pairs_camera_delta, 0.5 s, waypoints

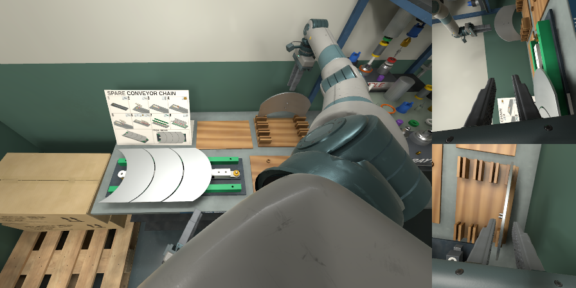R 382 -294 928, -4 60 80, -1 -80 60, 30. L -66 255 663, 40 -76 51, 1 56 83, 30. Base. Head -43 54. Camera 851, 0 -58 -81

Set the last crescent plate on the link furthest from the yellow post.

R: position x=+7 y=+47 z=+61 rotation rx=+2.1 ry=+2.0 rz=-0.9 | L: position x=+0 y=+1 z=+1 | base forward=+0 left=+0 turn_left=+0.0
